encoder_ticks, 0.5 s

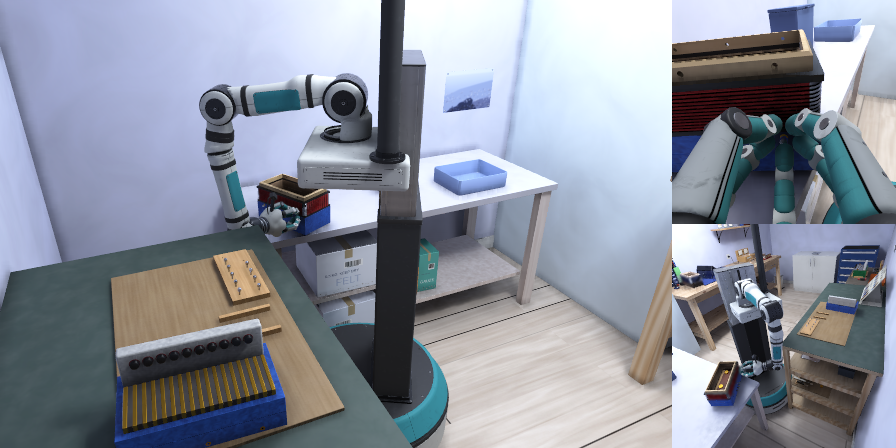R joints 0 88 101 -61 78 -23, 269 -216 744, -50 -86 -14, -37 36 -86, 17, tips 0 -17 147, 15 -5 147, 10 13 146, -9 13 147, -16 -5 147. Torso joints 742. Base. Camera -60 1386 1510, 10 -89 -44, -99 -11 -1
2052,3045,3195,1350,2934,1791,17,0,-17,147,15,-5,147,10,13,146,-9,13,147,-16,-5,147,742,0,0,2048

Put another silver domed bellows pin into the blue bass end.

1958,2975,3178,1457,2945,1776,17,0,-17,147,15,-5,147,10,13,146,-9,13,147,-16,-6,147,742,0,0,2048
